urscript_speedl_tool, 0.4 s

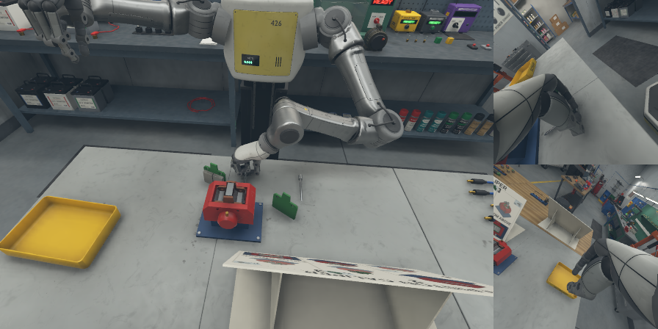R -333 180 506, 0 100 0, -14 0 -99, 8, tips 16 33 134, 17 67 135, 7 47 80, -10 44 72. L 5 578 557, 0 100 0, 100 0 -9, 2, tips 18 -38 122, 18 -64 125, 7 -48 68, -11 -47 60. Camera 1463, 1 69 72, 100 -1 0

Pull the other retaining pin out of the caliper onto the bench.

speedl(in_tool([0.000, 0.000, 0.000, 0.00, 0.00, 0.00]), a=5) # right
rq_move(236) # right
set_thumb([0.000, 0.000, 0.000]) # right
set_index([0.000, 0.000, 0.000]) # right
set_middle([0.000, 0.000, 0.000]) # right
set_ring([0.000, 0.000, 0.000]) # right
speedl(in_tool([0.000, 0.000, 0.000, 0.00, 0.00, 0.00]), a=5) # left
rq_move(232) # left
set_thumb([-0.003, 0.021, 0.000]) # left
set_index([-0.003, -0.018, -0.001]) # left
set_middle([0.000, 0.003, 0.010]) # left
set_ring([0.000, 0.005, 0.007]) # left
